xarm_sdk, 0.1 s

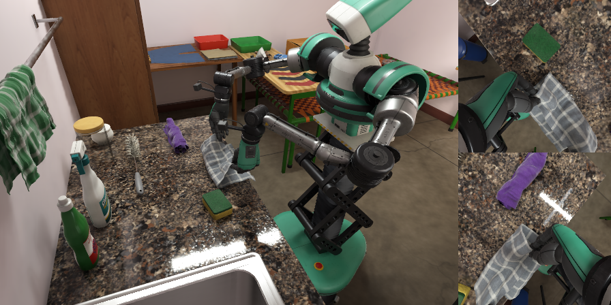R 519 -109 218, 11 69 -71, 13 -72 -68, 0, tips 14 43 124, 22 49 125, 3 48 126, -13 47 121, -28 49 109. L 518 83 216, 12 -69 -71, -11 -72 68, 0, tips 16 -44 124, 22 -52 126, 7 -48 125, -13 -47 121, -27 -49 110. Base. Camera 789 843 826, -26 -78 -57, -95 32 -1
right.set_servo_cartesian([519.3, -109.0, 217.9, -136.3, -9.9, 0.8])
right.set_gripper_position(0)
right.move_thumb(14.2, 42.6, 124.4)
right.move_index(22.1, 48.8, 125.2)
right.move_middle(2.9, 47.8, 125.7)
right.move_ring(-12.6, 46.9, 121.5)
right.move_little(-27.6, 48.8, 109.4)
left.set_servo_cartesian([518.0, 83.0, 216.2, 136.3, -9.4, 0.2])
left.set_gripper_position(0)
left.move_thumb(15.7, -44.3, 123.6)
left.move_index(22.3, -52.2, 126.3)
left.move_middle(6.5, -47.6, 124.9)
left.move_ring(-12.8, -47.4, 121.1)
left.move_little(-27.3, -49.0, 109.5)
base.move(0.0, 0.0, 0.0)

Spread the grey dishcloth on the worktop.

right.set_servo_cartesian([508.0, -110.6, 208.4, -136.7, -6.9, 0.9])
right.move_thumb(20.5, 80.8, 102.2)
right.move_index(17.8, 26.5, 113.4)
right.move_middle(5.7, 35.7, 119.2)
right.move_ring(-12.6, 47.7, 121.4)
right.move_little(-27.7, 49.5, 109.3)
left.set_servo_cartesian([506.6, 82.5, 206.7, 136.5, -6.8, 0.2])
left.move_thumb(20.7, -79.9, 102.2)
left.move_index(18.3, -27.1, 113.9)
left.move_middle(5.2, -38.9, 119.8)
left.move_ring(-12.8, -47.7, 121.1)
left.move_little(-27.1, -49.4, 109.5)
